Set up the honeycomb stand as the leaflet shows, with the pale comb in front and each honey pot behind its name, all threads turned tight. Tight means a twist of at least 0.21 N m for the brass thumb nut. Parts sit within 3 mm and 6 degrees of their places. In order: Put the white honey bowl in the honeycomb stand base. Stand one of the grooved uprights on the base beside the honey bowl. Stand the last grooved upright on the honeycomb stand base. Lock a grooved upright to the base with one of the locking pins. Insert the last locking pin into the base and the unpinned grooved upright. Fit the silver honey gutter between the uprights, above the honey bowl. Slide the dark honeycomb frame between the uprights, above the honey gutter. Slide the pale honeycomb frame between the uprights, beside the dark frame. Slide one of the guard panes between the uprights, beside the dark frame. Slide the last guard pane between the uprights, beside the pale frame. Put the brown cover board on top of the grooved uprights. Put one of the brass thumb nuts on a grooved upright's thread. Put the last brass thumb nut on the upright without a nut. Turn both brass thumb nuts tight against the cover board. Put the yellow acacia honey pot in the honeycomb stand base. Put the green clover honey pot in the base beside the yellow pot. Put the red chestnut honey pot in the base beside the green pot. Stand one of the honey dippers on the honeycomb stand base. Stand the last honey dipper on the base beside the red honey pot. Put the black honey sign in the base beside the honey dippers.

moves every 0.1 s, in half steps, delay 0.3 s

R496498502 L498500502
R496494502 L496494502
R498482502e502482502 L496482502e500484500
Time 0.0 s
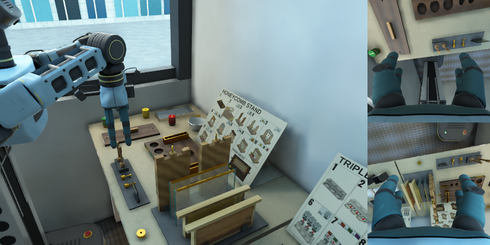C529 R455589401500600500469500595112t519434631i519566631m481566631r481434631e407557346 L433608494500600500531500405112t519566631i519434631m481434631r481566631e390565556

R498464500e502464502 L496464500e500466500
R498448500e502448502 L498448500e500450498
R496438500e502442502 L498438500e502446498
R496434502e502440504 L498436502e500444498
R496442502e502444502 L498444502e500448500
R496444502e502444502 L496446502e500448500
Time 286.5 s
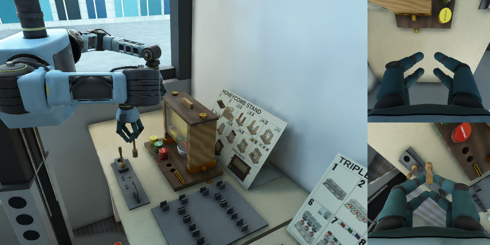C529 R452636462500600500599500485007t518490631i519513631m481507629r481495629e475556390 L463625540500600500412500453019t519518631i519483631m481483631r481518631e392561568

R628520513498498498500
R604522529
R564530526
R530536514
R506530504
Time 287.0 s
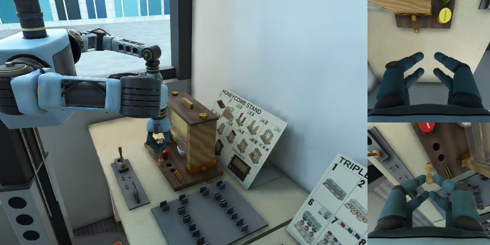C529 R479640454499600500600501495007t518489631i519513631m481507629r481495629e475557383 L463625540500600500412500453019t519518631i519483631m481483631r481518631e392561568

R498516500
Rt500507498i500488496m500495498r500505498
Rt500504498i500492497m500499499r500501499
Rt500503499i500494498r500501500
Rm500499500r500501500
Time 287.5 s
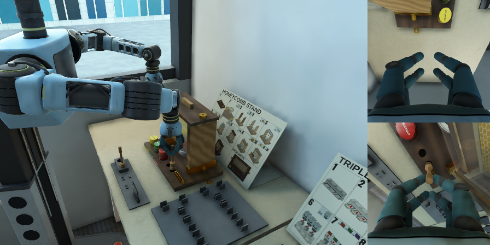C529 R487646458500600500600500495007t518489631i519513631m481507629r481495629e474562388 L463625540500600500411500453019t519518631i519483631m481483631r481518631e392561568

R496504498502500498500t500504499m500499500
R496508496502502496500
R496510496
R498510498
R498512498
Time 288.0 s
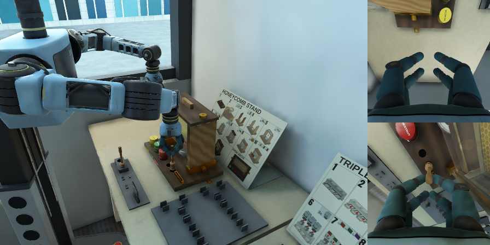C529 R487647458500600500600500495009t518488631i519513631m481508630r481494630e474562388 L463625540500600500412500453019t519518631i519483631m481483631r481518631e392561568

R498512498
R498514498
R498514498
R498514498
R498510498
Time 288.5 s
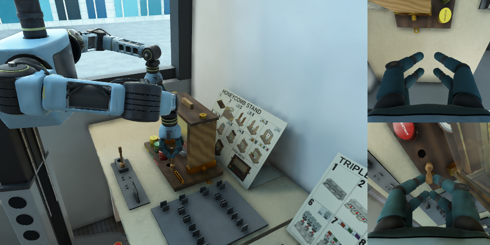C529 R487650458502600500600498494009t518489631i519513631m481508630r481494630e474563389 L463625540500600500412500453019t519518631i519483631m481483631r481518631e392561568

R498506498
hold
hold
hold
Rt500503499i500495498r500501499
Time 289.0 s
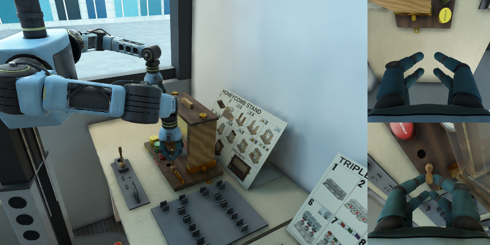C529 R487652458502600500600498494008t518489631i519513631m481508630r481494630e474565389 L463625540500600500412500453019t519518631i519483631m481483631r481518631e392561568

Rt500501500i500498500m500499500r500501500
Rt500499500i500501500m500501500r500499500
Rt500497500i500503500m500503500r500497500
Rt500495500i500505500m500506500r500494500
Rt500492500i500508500m500509501r500489501
Ri500504500m500508501r500490501
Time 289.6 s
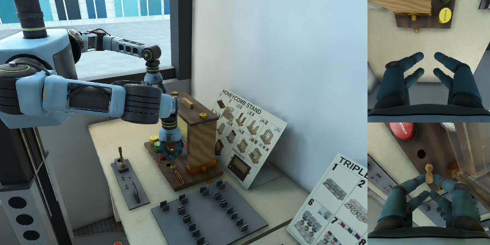C529 R487652458502600500600498494010t518488631i519514631m481508630r481493630e474565389 L463625540500600500412500453019t519518631i519483631m481483631r481518631e392561568

Rm500506501
hold
Rr500498501
Rm500502500r500499500
Rr500499500
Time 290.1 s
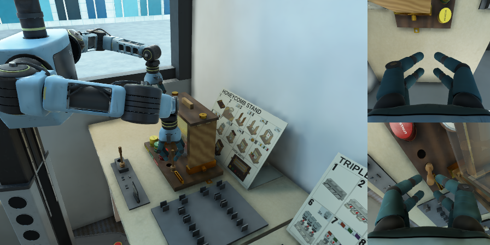C529 R487652458502600500600498494024t518480631i519520631m481519631r481481631e474565389 L463625540500600500412500453019t519518631i519483631m481483631r481518631e392561568

R498496498
R498478498
R494456498t500498500i500502500m500502500r500498500
R474440500
R450438502r500498500
R416450507
R390462511
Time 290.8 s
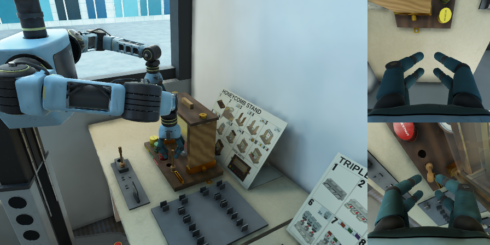C529 R486646458502600501600498494027t518478631i519521631m481521631r481479631e474562388 L463625540500600500412500453019t519518631i519483631m481483631r481518631e392561568

R372476513
R366484515498498504500
R362490515
R364494515e492504552
R368502513e490504556
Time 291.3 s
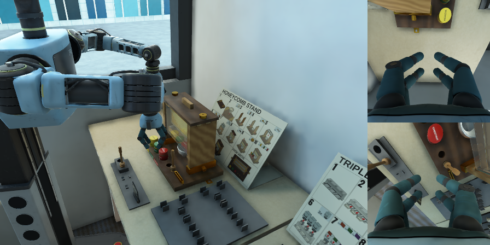C529 R464638461502600501600498494028t518478631i519522631m481522631r481478631e475557390 L463625540500600500412500453019t519518631i519483631m481483631r481518631e392561568

R378510511
R402520509
R432526506
R462520502
hold
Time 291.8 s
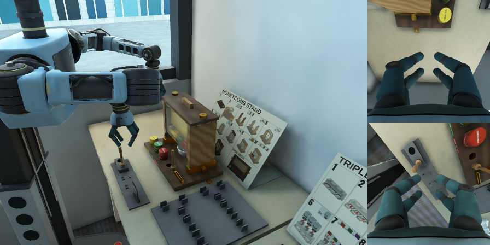C529 R439639464501600500600499495028t518478631i519522631m481522631r481478631e473558399 L463625540500600500412500453019t519518631i519483631m481483631r481518631e392561568

R494502498502500502500
hold
hold
R500520500
R500538500
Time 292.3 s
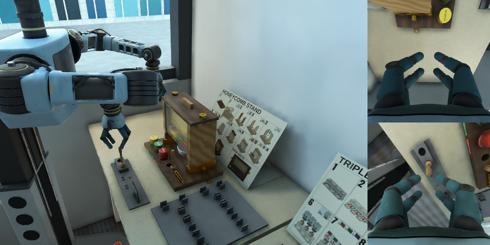C529 R433642465500600500600500495028t518478631i519522631m481522631r481478631e471561404 L463625540500600500412500453019t519518631i519483631m481483631r481518631e392561568

R498552500
R498548498500500500500t500506500i500495500m500495500r500505500
R498534498
R498520498t500506500i500495500r500505500
Rt500506500i500495500m500495500r500505500
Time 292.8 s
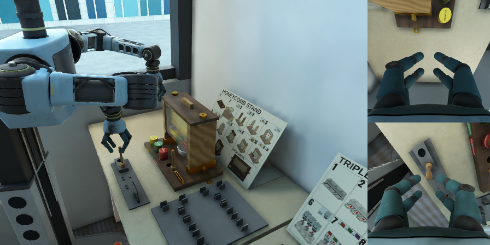C529 R433649465500600500600500495026t518479631i519521631m481521631r481479631e470565405 L463625540500600500412500453019t519518631i519483631m481483631r481518631e392561568

Rt500506500i500495500r500505500
Rt500505500i500495500m500496500r500505500
Rt500502500i500495500m500495500r500505500
Ri500500499
Rt500505498i500494498m500497499r500503499
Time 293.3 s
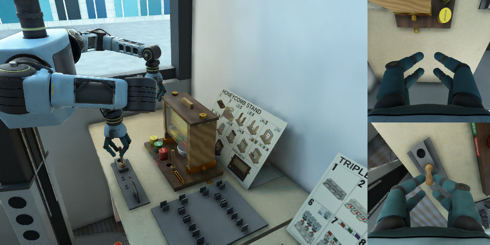C529 R433652465500600500600500495010t518488632i519515632m481514631r481487631e470566406 L463625540500600500412500453019t519518631i519483631m481483631r481518631e392561568

Rt500508497i500489496m500494497r500507497
Rt500510496i500486494m500491495r500510495
hold
R498496498i500486494
R500478498500502500500m500494498
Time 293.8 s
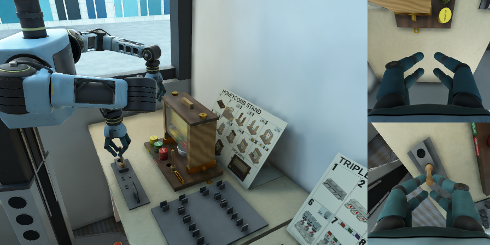C529 R433652465500600500600500495008t518490631i519514631m481507629r481494629e470566406 L463625540500600500412500453019t519518631i519483631m481483631r481518631e392561568

R504458498500508500500t500510496i500485494r500506497
R522446502500528500500
R542446506500552500500
R562456510500578500500
R576468514500594500500t500509496i500486494
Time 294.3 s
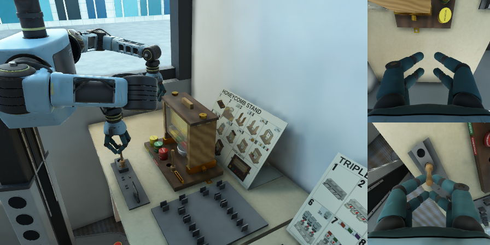C529 R433648465500600500600500492007t518490631i519513631m481507629r481494628e470565405 L463625540500600500412500453019t519518631i519483631m481483631r481518631e392561568

R580478513500604500500
R578484514500608500500
R574488514500608498500
R572490514500608498500
R574492514500610498500
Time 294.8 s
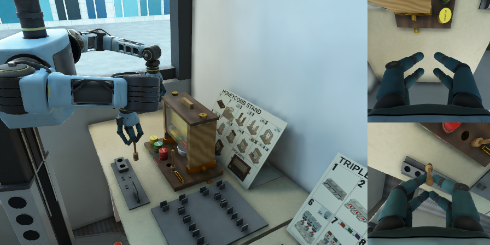C529 R447640468499600500576501436007t518490631i519513631m481507629r481494628e472562400 L463625540500600500412500453019t519518631i519483631m481483631r481518631e392561568

R576494514500610498500
R580496513500608498500
R580502513500604498500
R576512514502594498500
R568526512502580498500
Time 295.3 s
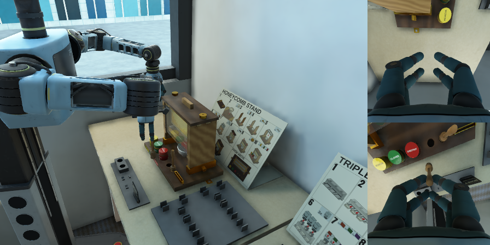C529 R466638472499600500497500400007t518490631i519513631m481507629r481494628e472564398 L463625540500600500412500453019t519518631i519483631m481483631r481518631e392561568

R546540508502554498500
R524546504500528498500
R506534500
hold
R498504498
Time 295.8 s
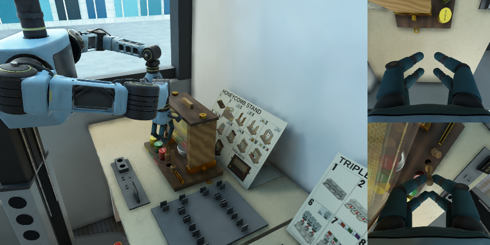C529 R479644474499600500446500416007t518490631i519513631m481507629r481494628e471568401 L463625540500600500412500453019t519518631i519483631m481483631r481518631e392561568

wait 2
R500500498
R500502498
R500504498
R500506498
R498508498
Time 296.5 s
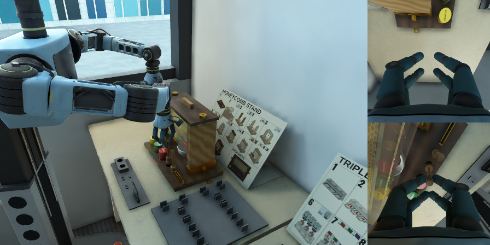C529 R479647474500600500446500416007t518490631i519513631m481507629r481494628e470569402 L463625540500600500412500453019t519518631i519483631m481483631r481518631e392561568

R498510498
R498512498
R500512498
R498512498
R498514496
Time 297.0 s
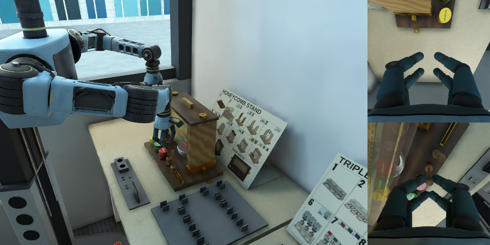C529 R480649475500600500446500416007t518490631i519513631m481507629r481494628e470570402 L463625540500600500412500453019t519518631i519483631m481483631r481518631e392561568

R498512496
R498510498
R498506498
hold
hold
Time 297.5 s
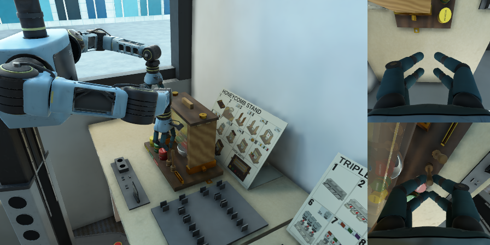C529 R480652474500600500446500416007t518490631i519513631m481507629r481494628e469572403 L463625540500600500412500453019t519518631i519483631m481483631r481518631e392561568

Rt500505499i500493498m500497499r500503499
Rt500500501i500500501m500499500r500499500
Rt500498500i500502500m500502500r500498500
Rt500496500i500504500m500504500r500496500
Rt500490499i500508499m500509501r500491501
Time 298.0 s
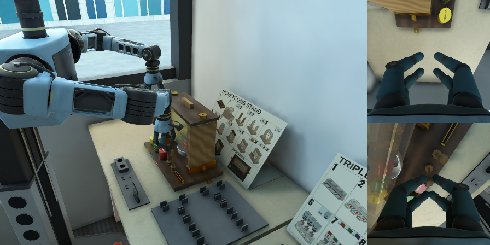C529 R480652475500600500446500416008t518490631i519514631m481507629r481494629e469572403 L463625540500600500412500453019t519518631i519483631m481483631r481518631e392561568

Ri500506499m500509501r500490501
Rt500495500i500502500m500508502r500492502
Rm500505501r500495501
Rr500497501
hold
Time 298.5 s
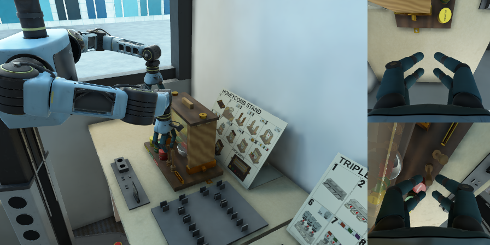C529 R480652474500600500446500416024t518480631i519521631m481515630r481485630e469572403 L463625540500600500412500453019t519518631i519483631m481483631r481518631e392561568

R498486498
R498464498m500501500r500499500
R496446488500504500500r500499500
R492438468498508500500
R484448438498518500500
R473468408500526500500
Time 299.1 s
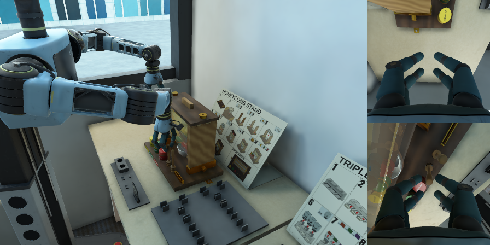C529 R480649475500600500446500416024t518480631i519520631m481519631r481481631e470570401 L463625540500600500412500453019t519518631i519483631m481483631r481518631e392561568

R459496388500532502500t500503499i500496499m500497499r500503499
R445520380500538502500t500506498i500491497m500492498r500508498
R433538382500542502500t500502499i500497499m500498499r500502499
R425548386500544502500t500504499i500494498m500495499r500505499
R423552392500542502500t500498501i500503501m500502501r500498501e481520410
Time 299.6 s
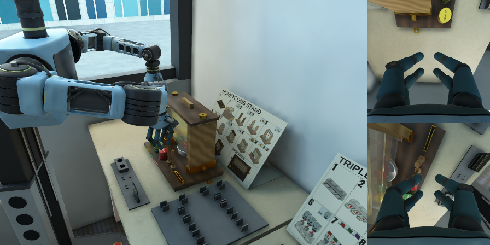C529 R475642459501600500433501426020t518482631i519518631m481518630r481482631e474566383 L463625540500600500412500453019t519518631i519483631m481483631r481518631e392561568

R423552392500538502500e475520416
R435546402500528502500t500498501
R449538418498518502500i500502501m500502501
R470524446498510502500
R484514470
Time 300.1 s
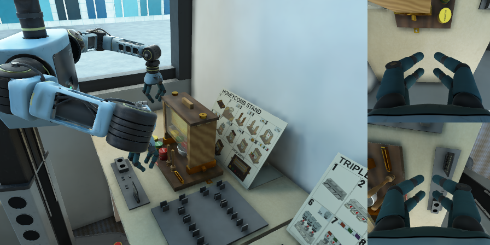C529 R460652436501600501414501449017t518483631i519516630m481516630r481484630e470570363 L463625540500600500412500453019t519518631i519483631m481483631r481518631e392561568

hold
hold
hold
hold
R500516498
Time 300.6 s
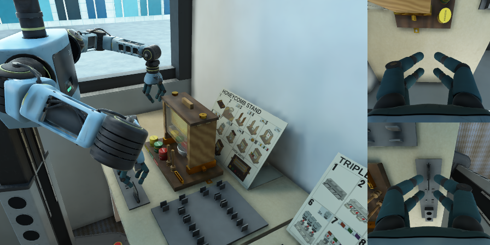C529 R455656426500600500411500455019t518483631i519517631m481518631r481483631e467571357 L463625540500600500412500453019t519518631i519483631m481483631r481518631e392561568

R500532498
R500544498
R498542500t500505500i500495500m500495500r500504500
R498530498
R498518498t500505500i500495500m500495500
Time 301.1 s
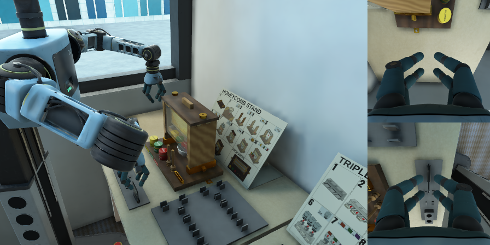C529 R455660427500600500411500455019t518483631i519517631m481518631r481483631e467573358 L463625540500600500412500453019t519518631i519483631m481483631r481518631e392561568

Rt500505500i500495500m500495500r500504500
Rt500505500i500495500m500495500r500504500
Rt500505500i500495500m500495500r500504500
Rt500505500i500495500m500495500r500504500
Rt500501500i500499500m500495500r500504501
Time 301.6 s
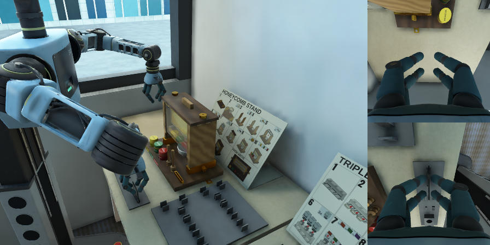C529 R455665427500600500411500455005t518490631i519511631m481511631r481488631e466576359 L463625540500600500412500453019t519518631i519483631m481483631r481518631e392561568

Rm500500499r500504501
R498500498t500505498i500492497m500494497r500505498
Rt500512495i500483492m500485492r500513493
Rt500516491i500476486m500476487r500520487
R498496498t500516491i500475485m500476486r500521486
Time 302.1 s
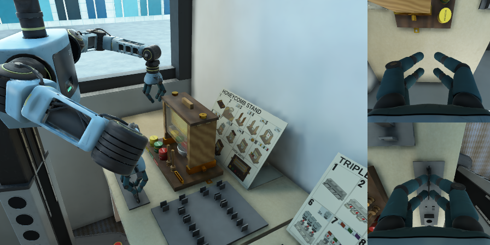C529 R455665427500600500411500455001t518492632i519509632m481509632r481492632e466575359 L463625540500600500412500453019t519518631i519483631m481483631r481518631e392561568

R502478500i500476486m500477487r500521488
R512456506502500500500
R536442520e514464502
R562438534504500502500e518458512
R596444551506500504500
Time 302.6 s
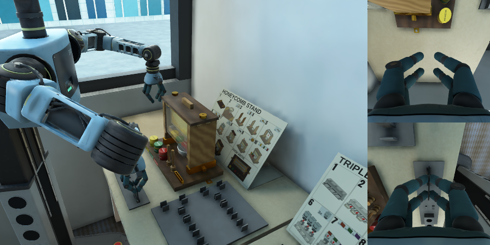C529 R456662427500600500411500455000t518494631i519507631m481506631r481493630e467574358 L463625540500600500412500453019t519518631i519483631m481483631r481518631e392561568

R620450565510500504500
R634460573510500504500
R634470573510500504500
R616490563510500504500
R592512549
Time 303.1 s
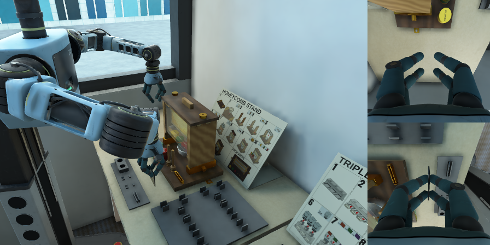C529 R473651436498600504411500455000t518494631i519507631m481506631r481493630e470568362 L463625540500600500412500453019t519518631i519483631m481483631r481518631e392561568

R558532530
R530540514
R510532504
R500518498502500498500
hold
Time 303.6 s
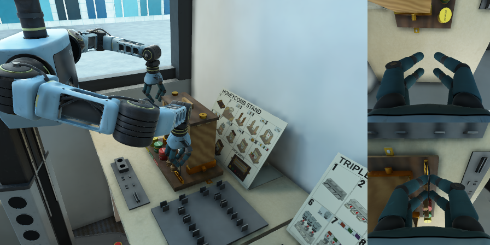C529 R494652448494599509411499455000t518494631i519507631m481506631r481493630e472570375 L463625540500600500412500453019t519518631i519483631m481483631r481518631e392561568

hold
hold
R500502498500498500500
R500504498498494502500t500515492r500522487
R500506498
R498508498
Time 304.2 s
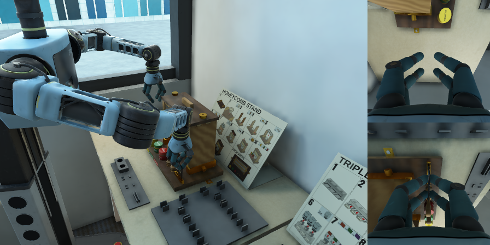C529 R495655449495599510411500454000t518494631i519507631m481506631r481493630e472572377 L463625540500600500412500453019t519518631i519483631m481483631r481518631e392561568

R498510496
R498512496
R500508494
R500506492
R500504494498500498500
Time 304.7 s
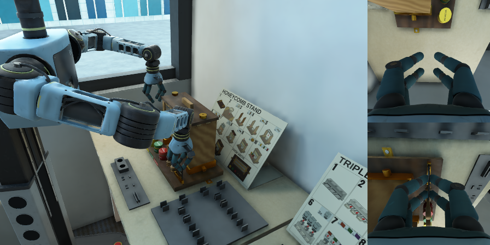C529 R495657449494599508412498452000t518494631i519507631m481506631r481493630e472573378 L463625540500600500412500453019t519518631i519483631m481483631r481518631e392561568

R498506498494500496500
R496508502490500494500
R496510506488500492500
R494512506488500494500
R494510506490500494500
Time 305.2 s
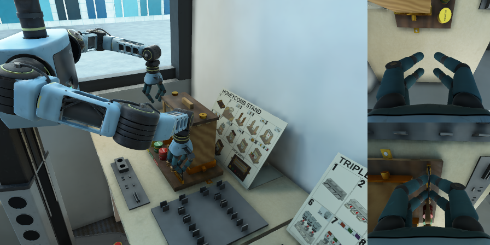C529 R495658448494600507412499452000t518494631i519507631m481506631r481493630e472574379 L463625540500600500412500453019t519518631i519483631m481483631r481518631e392561568

R496508502
R496506500
hold
hold
hold
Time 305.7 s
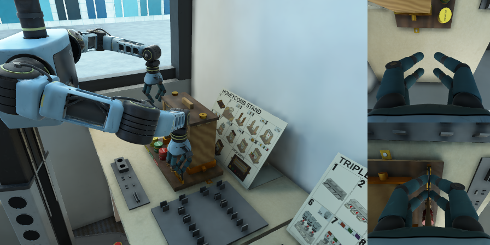C529 R495661449499600499412499452000t518494631i519507631m481506631r481493630e472574384 L463625540500600500411500453019t519518631i519483631m481483631r481518631e392561568

Rt500511494i500481490m500483491r500517490
Rt500504498i500493497m500494497r500506497
Rt500499500i500501500m500501500r500499500
Rt500497500i500503500m500503500r500497500
Rt500495500i500505500m500505500r500495500
